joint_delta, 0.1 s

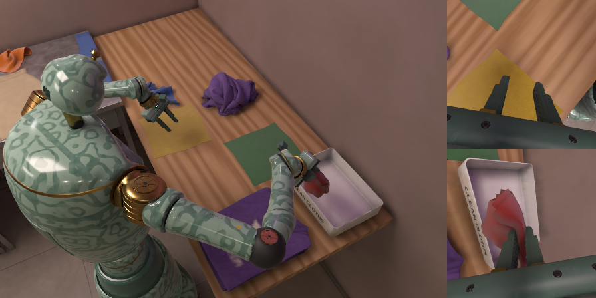R joints 82 75 -87 107 61 -62 -11, 559 -443 1014, 69 -16 -71, 69 -17 70, 12. L joints 43 50 -50 121 86 -80 -6, 437 141 942, 27 -48 -84, -96 -14 -22, 38. Torso joints 357. Base. Camera -147 -722 1984, 46 45 -77, 67 -74 -3

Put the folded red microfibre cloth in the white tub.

R514465504394562517421488 L500500500501500500501500 B500500500
